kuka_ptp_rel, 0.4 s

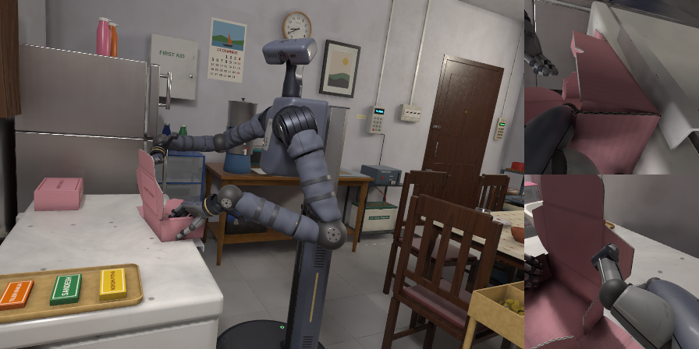R joints 54 43 -61 88 109 -59 -12, 508 -85 963, -43 44 -79, 64 76 7, 1, tips 75 90 54, 21 106 124, 4 106 126, -12 106 122, -32 102 103. L joints -24 19 -1 133 35 -53 -70, 402 194 871, 62 17 -77, -36 93 -9, 16, tips 14 -33 123, 21 -65 124, 4 -63 125, -12 -61 121, -28 -62 109. Torso joints 742. Base. Camera 313 1218 1281, -15 -97 -19, -99 13 10

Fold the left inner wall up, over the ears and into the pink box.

R: PTP_REL {A1 -6.79, A2 1.40, A3 2.71, A4 0.14, A5 4.30, A6 8.12, A7 6.43}
R: GRIP(1.6)
L: GRIP(0.7)
